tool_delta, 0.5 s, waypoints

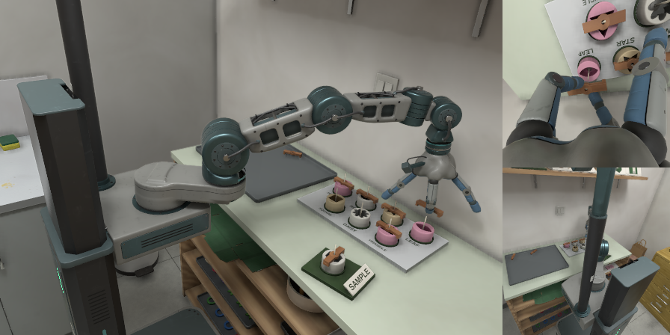R 508 587 924, 10 99 -4, 39 0 92, 19, tips 0 -19 158, 117 0 145, 0 19 158, -111 0 148. Base. Camera 713, 1 47 88, 100 -3 0

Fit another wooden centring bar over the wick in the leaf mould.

R502500520500500497486t500504498i500500499m500493497r500500500 B500500500
